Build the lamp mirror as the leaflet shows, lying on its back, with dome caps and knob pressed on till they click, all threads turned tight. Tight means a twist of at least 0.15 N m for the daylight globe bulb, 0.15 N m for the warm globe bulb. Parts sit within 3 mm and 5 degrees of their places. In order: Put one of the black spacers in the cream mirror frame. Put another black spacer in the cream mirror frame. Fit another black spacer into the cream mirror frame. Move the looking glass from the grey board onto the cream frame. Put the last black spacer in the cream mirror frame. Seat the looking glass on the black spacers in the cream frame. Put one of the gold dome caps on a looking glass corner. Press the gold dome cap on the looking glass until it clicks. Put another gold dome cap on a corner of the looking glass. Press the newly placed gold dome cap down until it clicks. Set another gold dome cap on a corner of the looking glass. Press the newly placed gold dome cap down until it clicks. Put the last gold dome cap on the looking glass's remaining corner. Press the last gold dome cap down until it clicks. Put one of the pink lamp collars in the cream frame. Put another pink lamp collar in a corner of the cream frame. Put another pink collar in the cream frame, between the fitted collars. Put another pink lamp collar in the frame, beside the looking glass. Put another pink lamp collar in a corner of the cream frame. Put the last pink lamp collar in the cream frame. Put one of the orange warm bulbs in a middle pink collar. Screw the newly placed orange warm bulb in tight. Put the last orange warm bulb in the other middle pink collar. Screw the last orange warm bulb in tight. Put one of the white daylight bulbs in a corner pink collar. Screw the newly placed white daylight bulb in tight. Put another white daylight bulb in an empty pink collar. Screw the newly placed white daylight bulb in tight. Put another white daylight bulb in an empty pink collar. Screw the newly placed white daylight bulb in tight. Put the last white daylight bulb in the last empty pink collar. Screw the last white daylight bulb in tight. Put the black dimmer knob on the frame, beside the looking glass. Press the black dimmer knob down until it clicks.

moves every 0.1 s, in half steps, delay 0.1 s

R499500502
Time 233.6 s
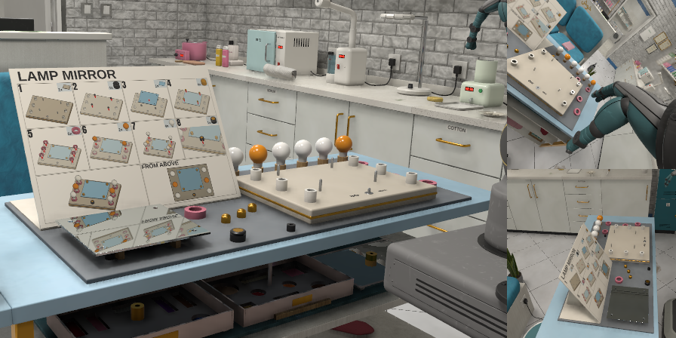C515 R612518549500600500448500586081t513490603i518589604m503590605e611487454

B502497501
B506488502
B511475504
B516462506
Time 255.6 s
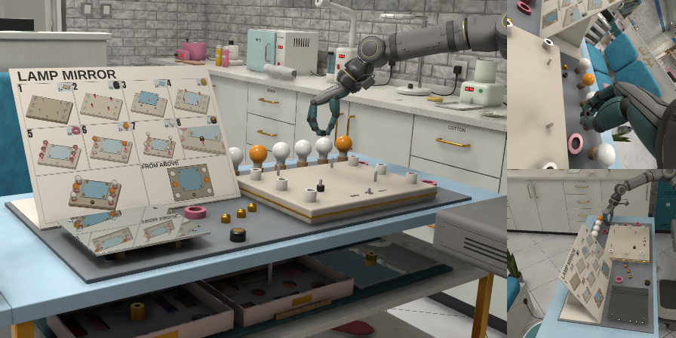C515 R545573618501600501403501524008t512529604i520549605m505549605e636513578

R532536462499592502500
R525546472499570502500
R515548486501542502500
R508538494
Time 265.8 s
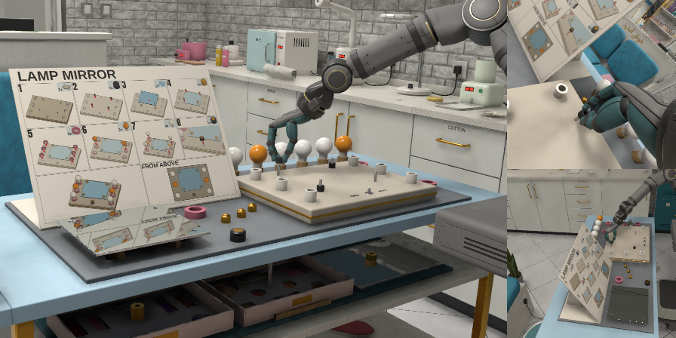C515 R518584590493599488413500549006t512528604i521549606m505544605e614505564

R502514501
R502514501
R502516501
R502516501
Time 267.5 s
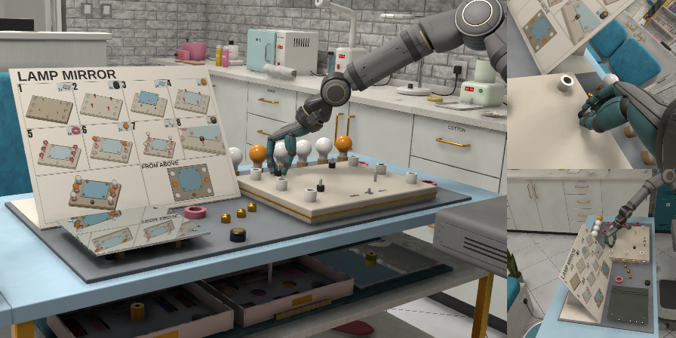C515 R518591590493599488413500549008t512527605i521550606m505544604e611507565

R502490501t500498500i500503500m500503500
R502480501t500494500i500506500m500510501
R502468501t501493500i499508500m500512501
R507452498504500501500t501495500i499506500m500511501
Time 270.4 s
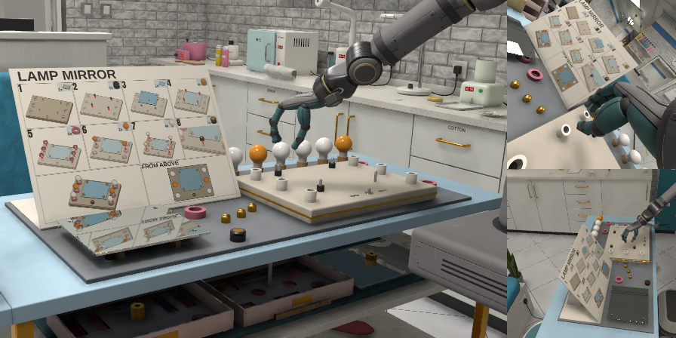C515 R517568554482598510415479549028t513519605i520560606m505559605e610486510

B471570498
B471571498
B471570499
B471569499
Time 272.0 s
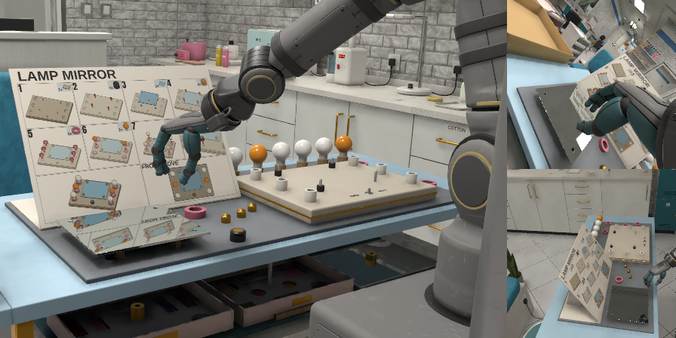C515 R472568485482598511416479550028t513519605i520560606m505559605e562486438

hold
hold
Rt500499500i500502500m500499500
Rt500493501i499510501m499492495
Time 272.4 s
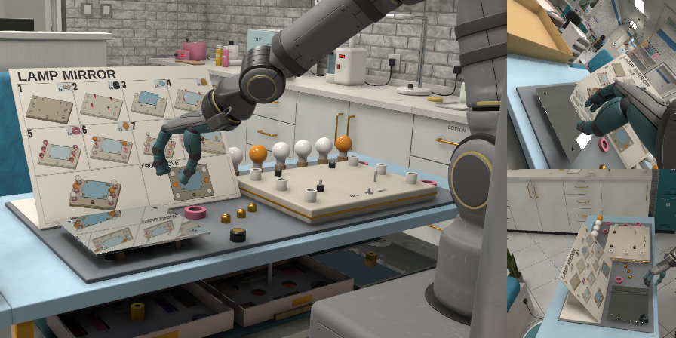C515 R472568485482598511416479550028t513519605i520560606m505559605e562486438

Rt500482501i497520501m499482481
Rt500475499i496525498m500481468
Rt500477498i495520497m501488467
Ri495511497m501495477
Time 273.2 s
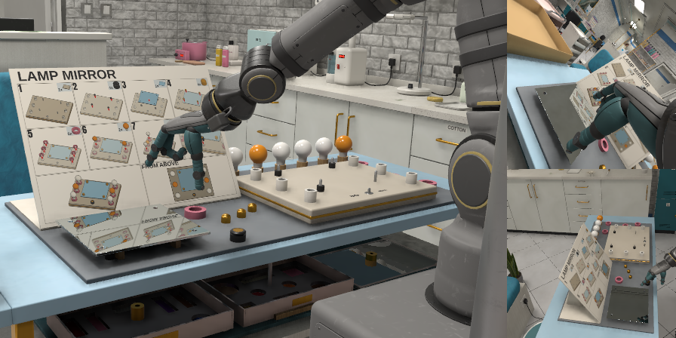C515 R472568485482598511416479550061t513490603i513589604m505537564e563486438

R503514490499488512500t500515501i500489502
R506530479501480525500t500514501i500489501
R507544471506474542500t500512500i500488500
R508552465519480556500t500513500i500488500
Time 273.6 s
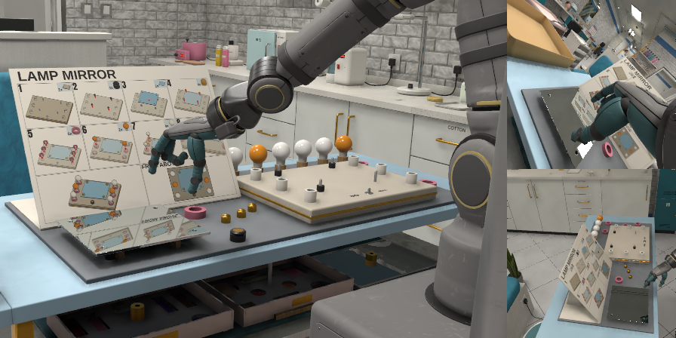C515 R472571483474596509415473544040t513505605i513578605m505537563e563487438

R509556469532496562500t500513500i500488500
R511560476540512562500t500512500i500488500
R514568481541522558500t500509500i500488500
R514566487533520549500t500509500i500488500
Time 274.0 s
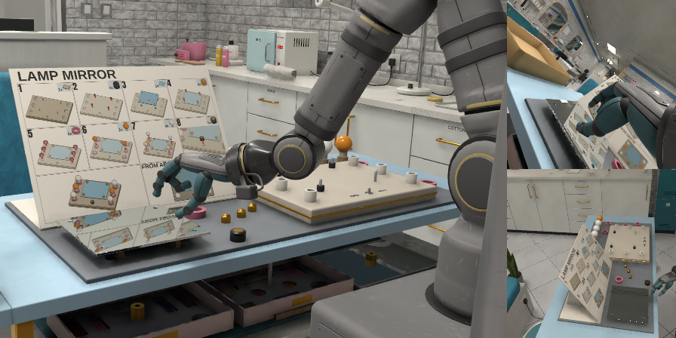C515 R471579478444580521427440534019t513519605i513563605m505537563e557489443

R513558491526512539500t500500499i500497500
R508538494515506525500t501506498i501493498m500500498
R505522497508502515500t500503500i500496500m500499500
R502508499t500502500m500500501
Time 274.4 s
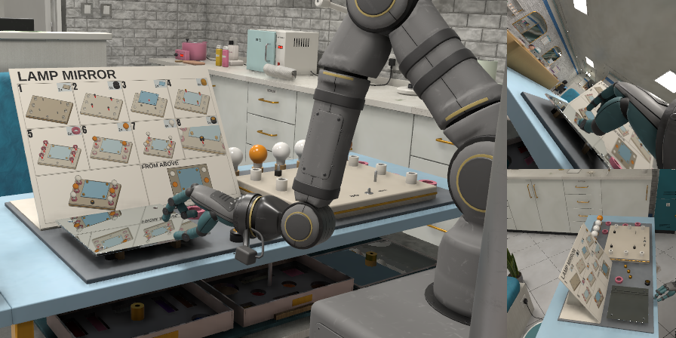C515 R473587477431563536444423529008t513525604i513554605m505537562e543501456

Rt500501501m500500501
Rt500502500i500497499
Rt500507499i501493498m500500498
R500502500501502502500t500501500i500498500m500500499
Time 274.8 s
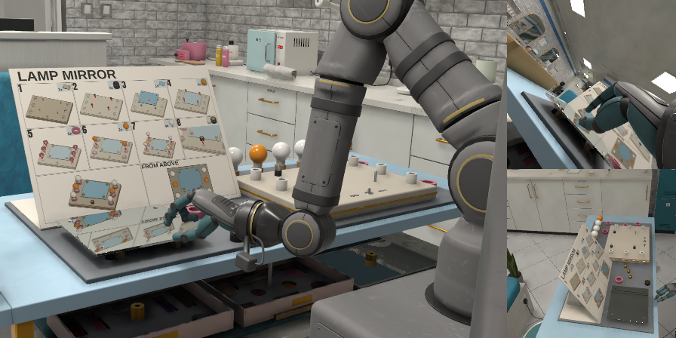C515 R473588476430562536445421528004t513527604i513551605m505537563e541504457

R500510500505508510500i500502501m500500501
R498518499509518517500m500500501
R496530501517532526500
R496538501522546532500
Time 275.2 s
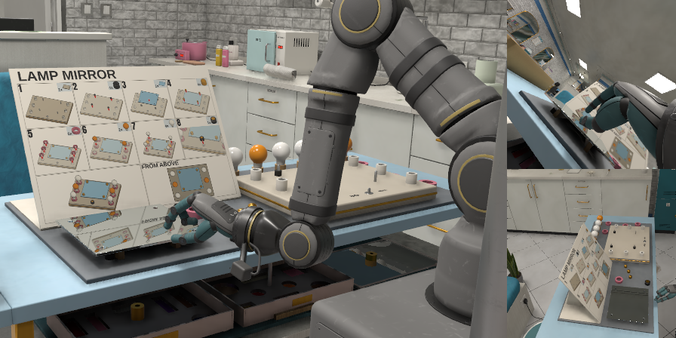C515 R473589477429557542451418529004t513528604i513551605m505536563e539507459

R493540504524558530500
R489536509522562523500e424610488
R481526523516552515500e446576480
R470516537510536509500
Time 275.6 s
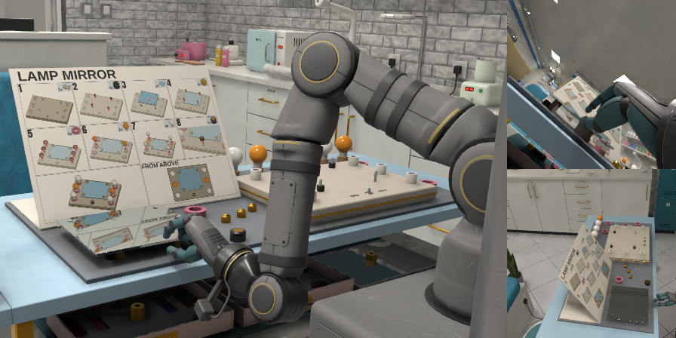C515 R471594478438539568473408529004t513527604i513551606m505537563e527524462

R461506555
R454502566
R457498560500502500500
R467498549
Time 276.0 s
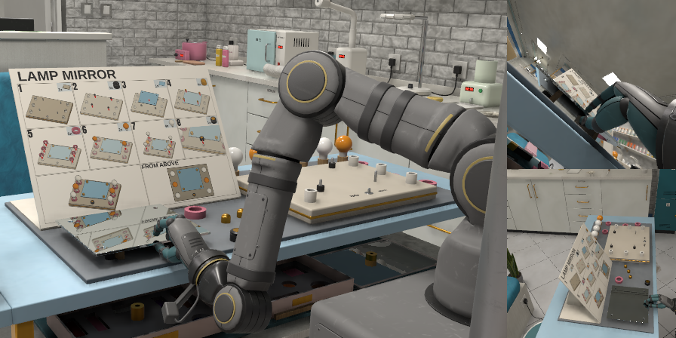C515 R465596487445535576479406529004t513527604i513551606m505537563e523531460

R481498530
hold
hold
R501498502
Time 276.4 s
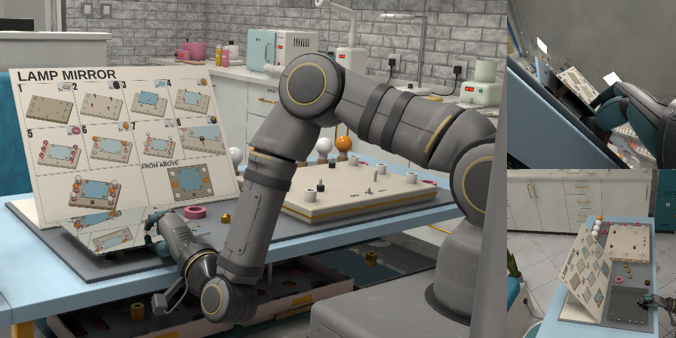C515 R462596491445536576479407529004t513527604i513551606m505537563e523531460

hold
Ri500499500
Rt499505500i500495500
hold
Rt500505500i501494500
Rt500498500i501494499
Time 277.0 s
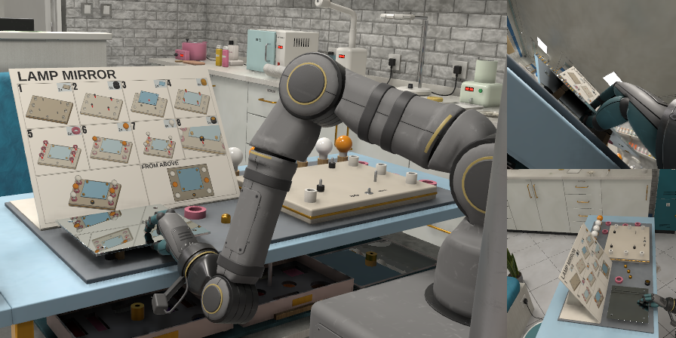C515 R462596492445536576479407529000t512530605i513547606m505536563e523531460

Rt501508497i501490496m500500499
Rt503522490i504479489m500500497
Rt505535481i507470480
Rt505534481i507469479m500500497
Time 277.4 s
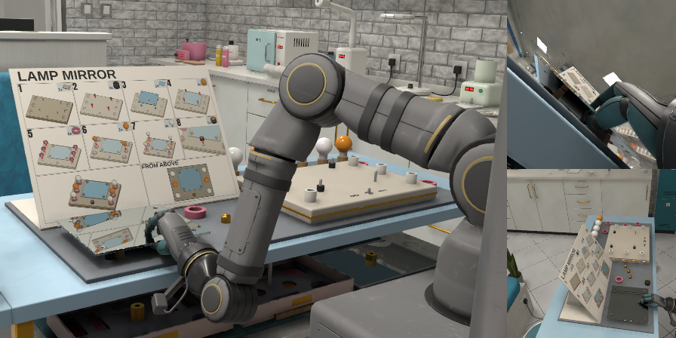C515 R462596492445535576479406529000t513532604i514544605m505537561e523531460

R502494501502500501500i507470479m500500497
R502486501505500504500
R502472501508500507500m500500497
R502456499512500510500
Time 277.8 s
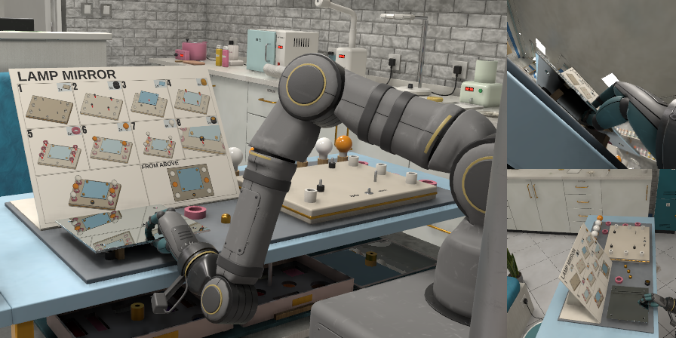C515 R462595492445533577481406527000t513533604i514543605m505537558e523531460

R502440499514500510500
R502430501514500510500t505533480i507472481m500500498
R508432507510500507500
R521438514508500507500
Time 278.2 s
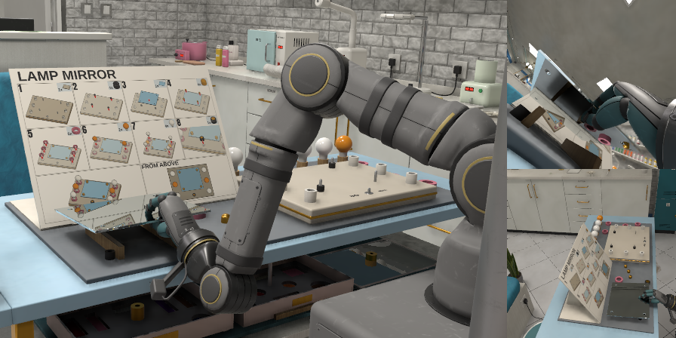C515 R462586492443525578485403520000t513532604i514542604m505538556e523528459

R540450528m500500498
R560460543505500504500
R579472557
R597480568
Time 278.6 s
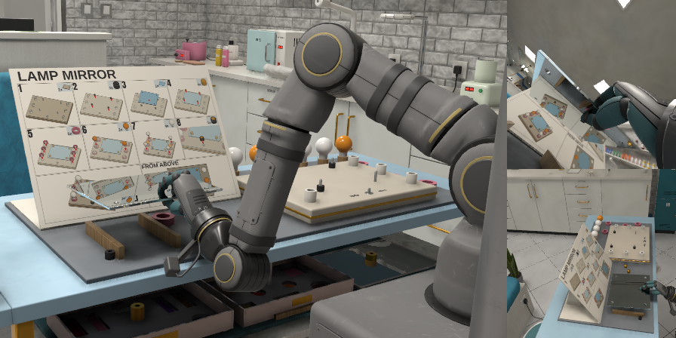C515 R468578496443522579487402518000t513532604i514542604m505539556e527521460

R609488576
R614494582
R617498583501502502500
R617498583
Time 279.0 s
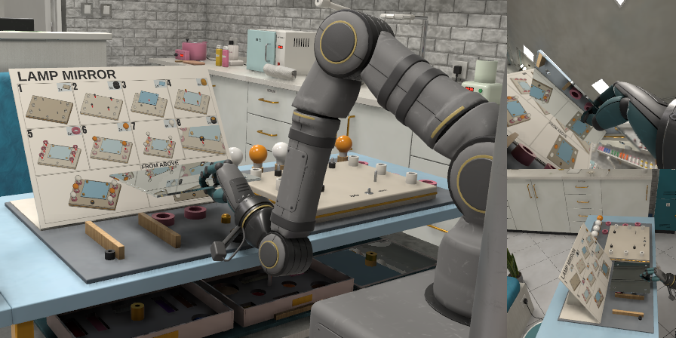C515 R484576508443522579487402517000t513532604i514542604m505539555e534516464

R619498583
R619498583
R619498585
R619498583
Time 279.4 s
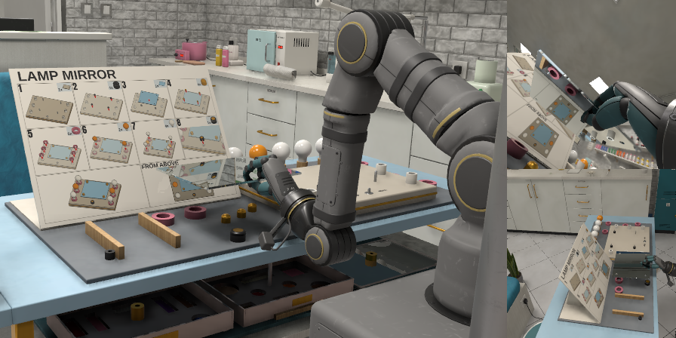C515 R503576521443521579488402517000t513532604i514542604m505539555e542515470

R617498583
R615500582
R610502578
R604504572
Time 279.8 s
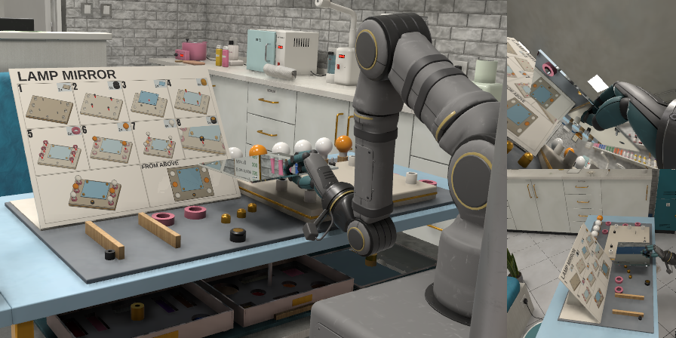C515 R521577534443521579488402517000t513532604i514542604m505539555e549516475

R590508562
R576512552
R556518537498502499500
R538520526
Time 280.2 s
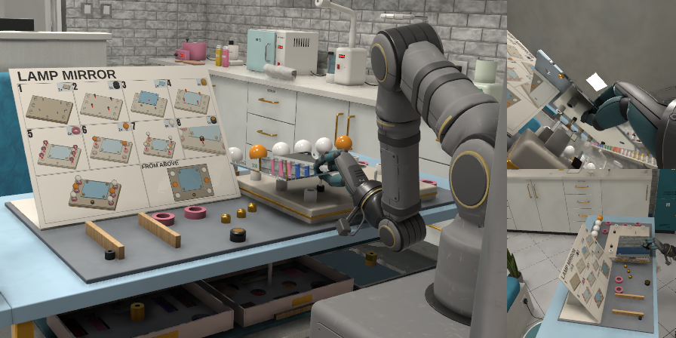C515 R535578544443521579488402517000t513532604i514542604m505539555e556520480

R521518514
Ri506473482m500500498
hold
hold
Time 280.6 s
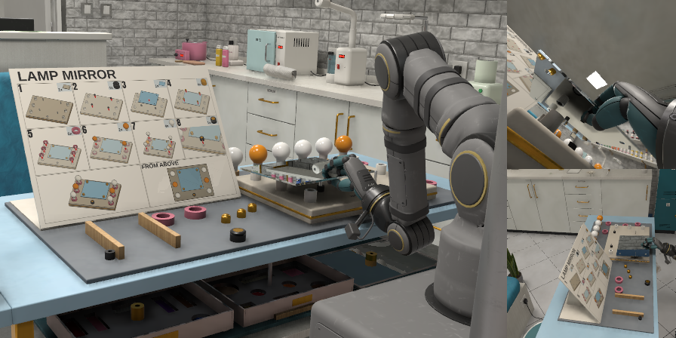C515 R539581547444522580487402518000t513532604i514542604m505539555e558523482

hold
hold
hold
R499498498
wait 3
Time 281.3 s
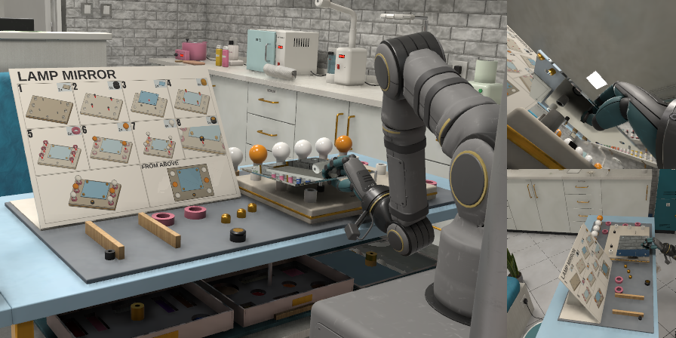C515 R539581547444522580487403518000t513532604i514542604m505540555e558523482

hold
R502506499500498500500
R503514497497498497500
R505520497495498496500t505534479
R502520499493500496500
R502516501492500493500
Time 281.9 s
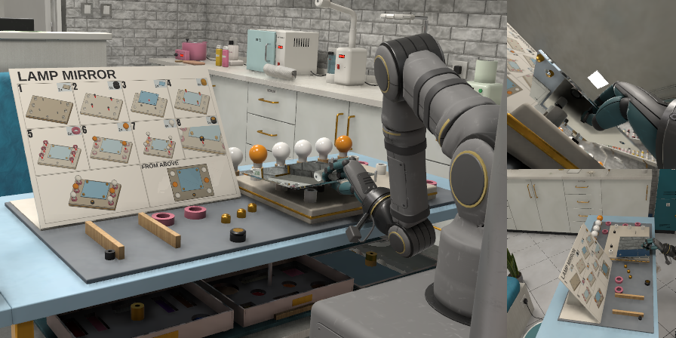C515 R539583546443524579486403520000t513532604i514542604m505540555e558524482

R500514500490500493500
R500510500488500492500
R500508500488500492500
R500504500490500493500
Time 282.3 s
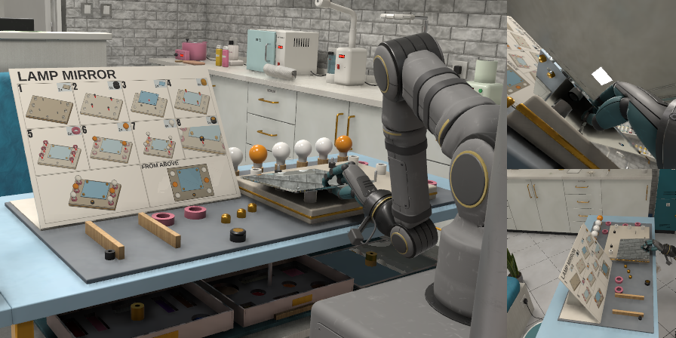C515 R539586546444530577482405525000t513533604i514543605m505539554e557524482

hold
hold
R500502500t505532480i507470480m500499499
hold
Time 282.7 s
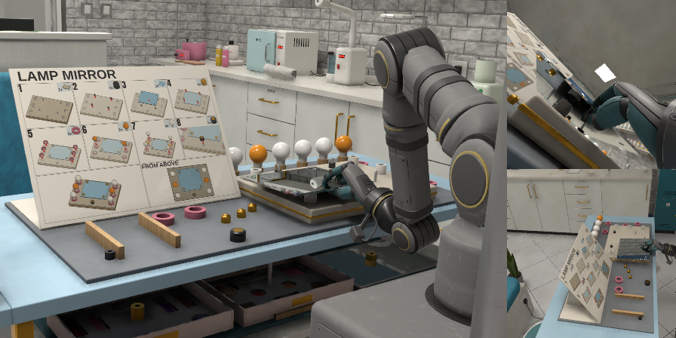C515 R539586546445535576480406528000t513534603i514544605m505539554e557522481

hold
R500502500t502518492i503483492
R501502498t500501500i501500500m500501501
R502502499t500499500i500501500
R503500497t500499500i499501500
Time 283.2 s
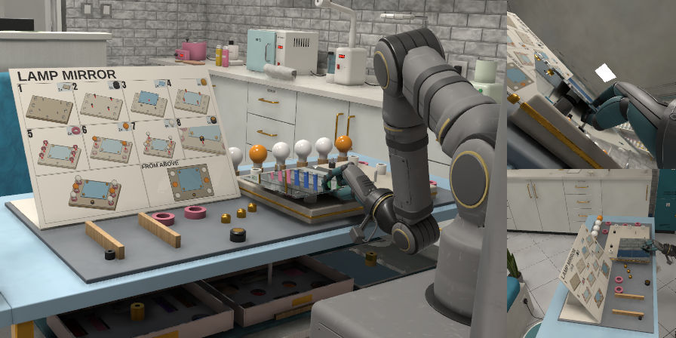C515 R539587546445535576480406529000t513532604i514546605m505539553e557522481

R507498490t500499499i499501499
R514498479t500498499i499502499
R525498466t500496500i499505500m500498503
R534498454t500495501m500500503
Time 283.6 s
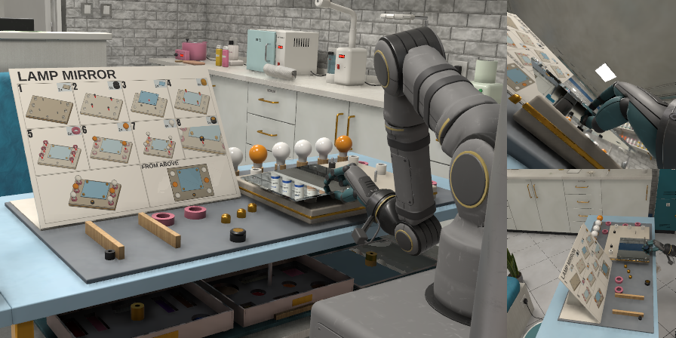C515 R541587544446536576479407529002t513529603i514547604m505539554e557522481

R536496450m500498504
R534494454498500499500t500499500i500502500m500500503
R528480460492500493500
R524464468484500489500t500501500i500501500m500500502
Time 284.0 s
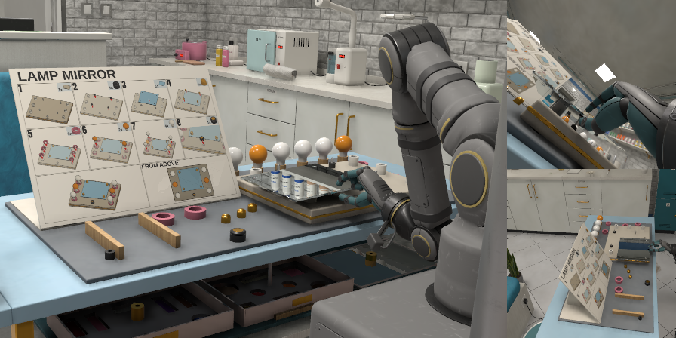C515 R546586536446536576479407530007t513526604i513552605m505538558e559520481

R521444473479498486500m500500502
R517438478476498482500
R513442483478500483500m500500502
R508454488481500486500
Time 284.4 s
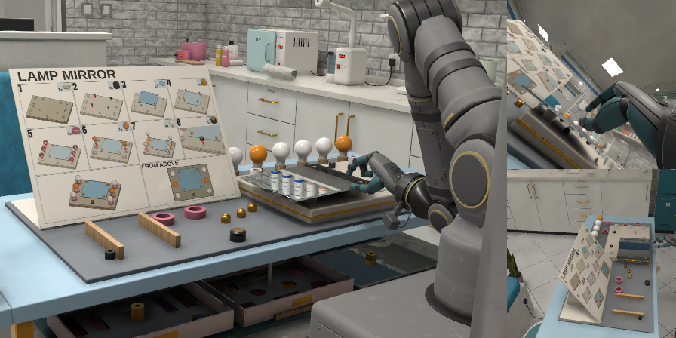C515 R549579532449549571471413539006t513526604i513553605m505538560e559509473

R504470493488500492500
R503484497m500499501
hold
hold
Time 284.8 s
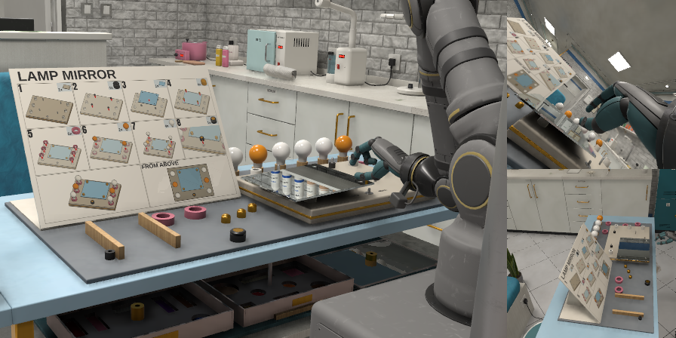C515 R550574530451556567468417545006t513526604i513553605m505537562e561500465

hold
hold
hold
R499502502
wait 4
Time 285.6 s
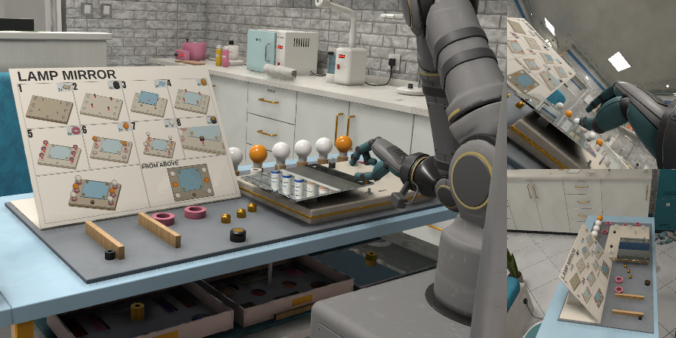C515 R550574530451556567468417545006t513526604i513553605m505537562e561500465

Rt500496501i500506501m500500503
Rt500485502i501516502m499503518
Rt500472501i503527501m498522536
Rt500469498i505528499m498545538
Rt500476497i505520498m501545525
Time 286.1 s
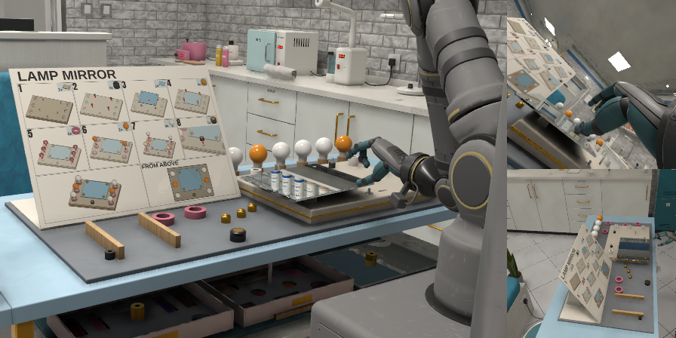C515 R550574530451556567468417545039t513508606i515573607m504545590e561500465

Ri505511497m502534507
Rm502517500
hold
R501498502498502499500t500505501i501500500m500498500
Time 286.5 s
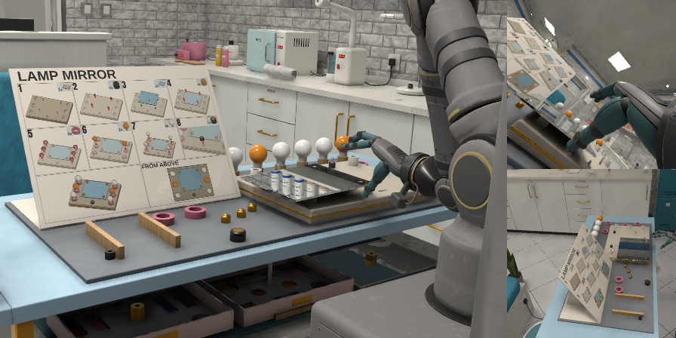C515 R550574530451556567468417545081t513490603i520586605m505588605e561500465

R498492506493510496500t500511501i500495500m500490500
R494484513484520489500t500514501i500490500m500488500
R480474519473532484500t500512500m500488500
R462468522464540479500t500511500m500488500
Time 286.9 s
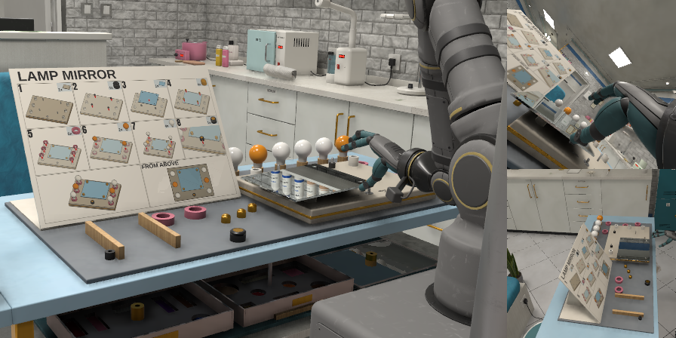C515 R550573532457560568468420551064t513501605i520577607m505579605e561498462

R433470507458536479500t500505500i500495499m500489500
R407474483456526479500t500506500i500491500m500495500
R383484451458510481500t500502500i500501500m500499500
R370494426463494483500t501514499i500497500m500495499
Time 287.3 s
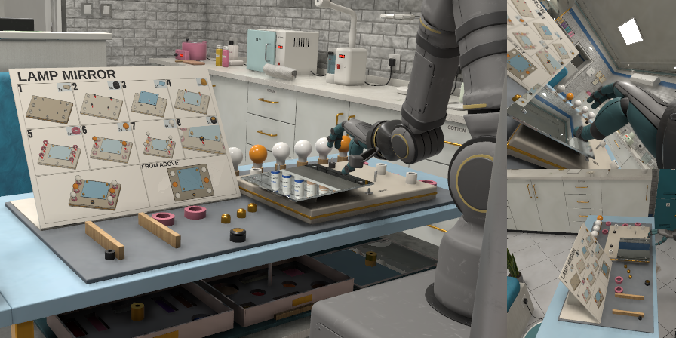C515 R541569532477577559471436572047t513510605i520569606m505568605e564488443

R363502414469480485500t500502500i500497500m500498500
R360506409475472486500t500509499i500494499m500495499
R358508414477468487500t500496500i500497499m500501500
R355508418476466489500i500499500
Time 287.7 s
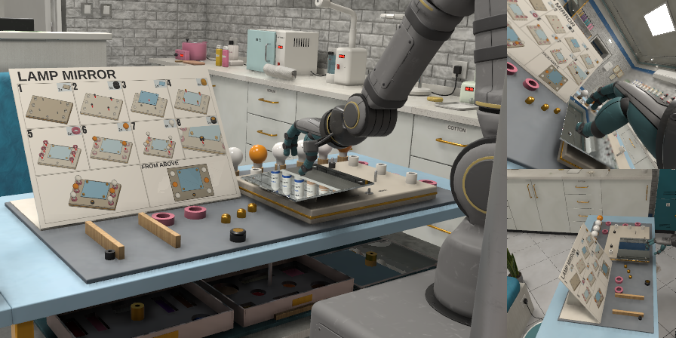C515 R519570519480588543459452578036t513517604i520566605m505564605e569485433

R354508421476464489500
R354508423478462489500
R356508424478462489500
R356508424478462489500
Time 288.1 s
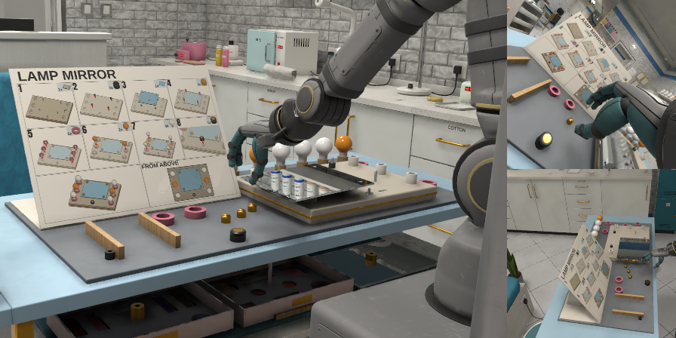C515 R496572506479594528442465573041t513513604i520566606m505566605e565485432

R356508424478464489500
R356508424478466489500
R368508430481470488500
R383508438483476487500
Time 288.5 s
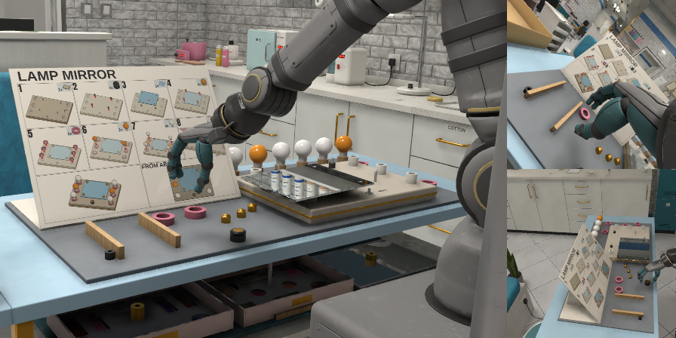C515 R473573493481597513427477564041t513513604i520566606m505566605e556488434

R397512447487486480500e415534477
R403518453493498469500e400548456
R409536454501506463500e387566437
R415558456511512464500e384586428
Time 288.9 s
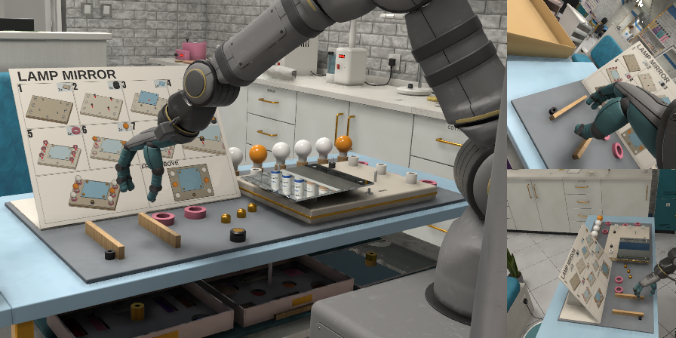C515 R457576484493600504420492559041t513513604i520566606m505566605e542493432

R434568464514512473500
R457568475513508483500
R480552490
hold
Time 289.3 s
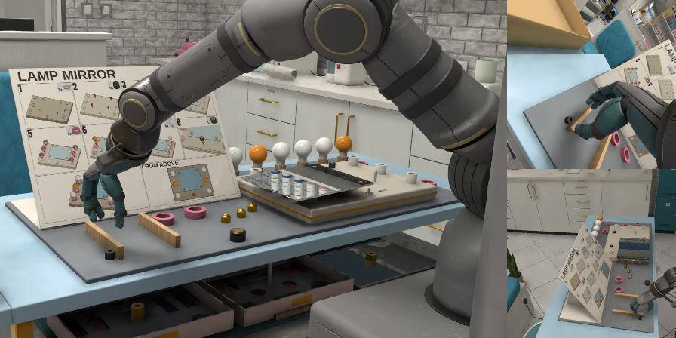C515 R447586479509599510423500564041t513513604i520566606m505566605e526505422

hold
hold
R502500501
hold
R502504501t500503500i500496499m500497500
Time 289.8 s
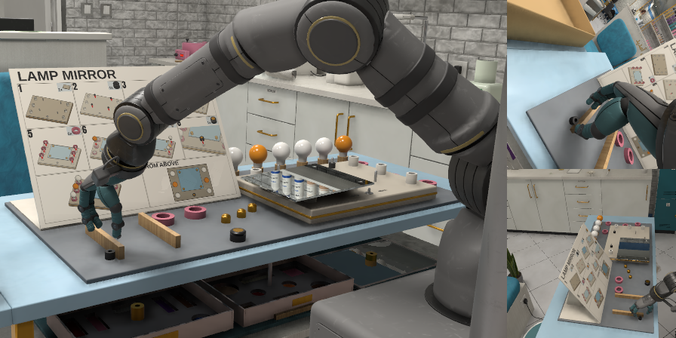C515 R446589479509599511423500564041t513513604i520566606m505566605e524508421

R503524503t500505500i500494499m500496500
R505544506i500495500m500496500
R507558506t500504500i500496500m500496500
R506556508t500504500i500496500m500496500
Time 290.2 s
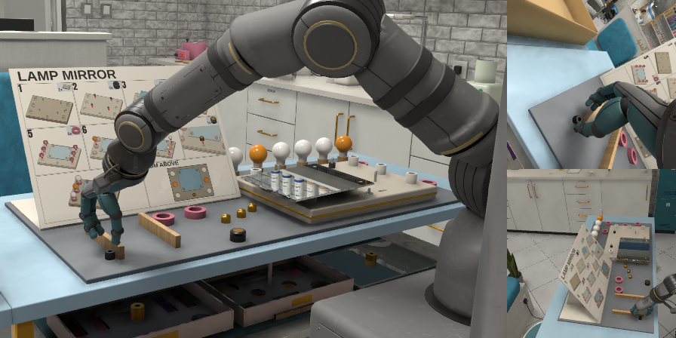C515 R446593479509599511423500564032t513517604i520561605m505562605e523509421

R505538506i500496500m500496500
Rt499504500i500496500m500496500
Rt499504500i500496500m500496500
Rt500504500i500496500m500496500
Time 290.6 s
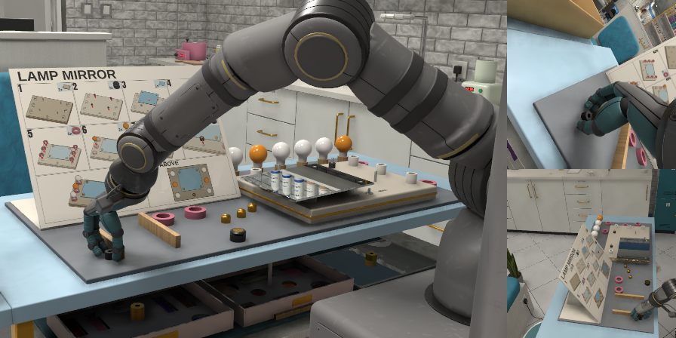C515 R447599480509599511423500564024t513521604i520556605m505558605e521512422

R502500501t500504500i500496500m500496500
Rt500504500i500496500m500496500
Rt500504500i500496500m500496500
Rt500504500i500495500m500496500
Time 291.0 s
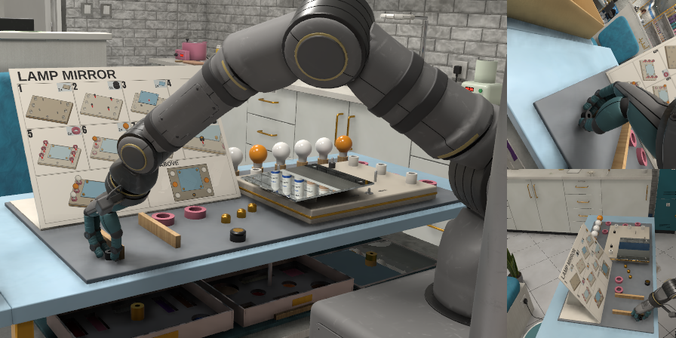C515 R447599479509599511423500564014t513525604i520552605m505553605e520512422

Rt500505500i500495500m500496500
Rt500499500i500495500m500501500
Ri500494500
Ri500494500
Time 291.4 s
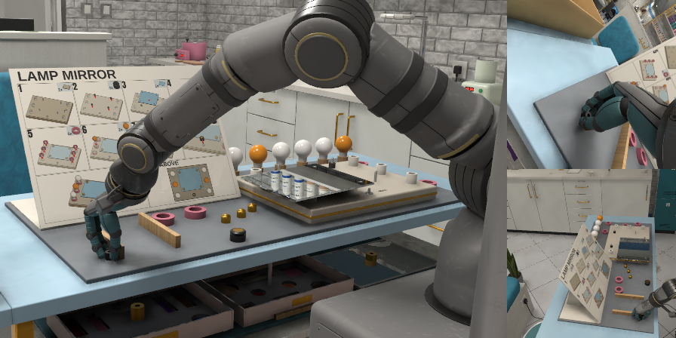C515 R447599479509599511423500564011t513526605i520547606m505552606e521512422

R500486500t500507499i499498499m500496499
R501466498t501511497i498498497m500494498
R502430501t501512497i498497497m500494498
R508394507499502502500t500508498i500499498
